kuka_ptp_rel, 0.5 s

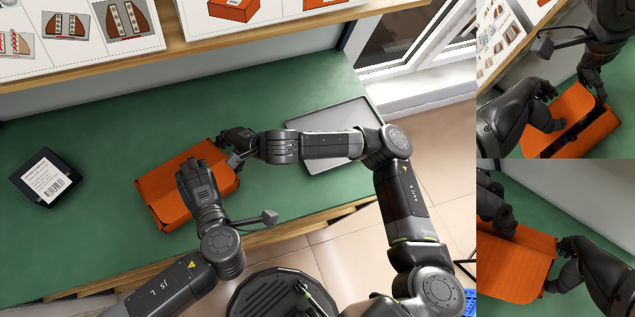R joints 90 40 -64 109 59 -86 76, 554 -114 938, 2 30 -96, 99 -14 -3, 68, tips 16 5 124, 22 90 125, 4 87 125, -13 88 122, -27 90 109. L joints 125 26 -97 120 48 -73 89, 516 -14 1015, 42 -11 -90, -87 24 -44, 52, tips 14 -13 124, 21 -80 125, 4 -80 125, -13 -81 122, -27 -83 109. Torso joints 178. Base. Camera 308 65 1652, 29 -26 -92, -61 -79 3

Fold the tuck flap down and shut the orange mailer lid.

R: GRIP(65.2)
L: PTP_REL {A1 -1.95, A2 -2.10, A3 -2.55, A4 -6.99, A5 5.94, A6 4.75, A7 -4.46}
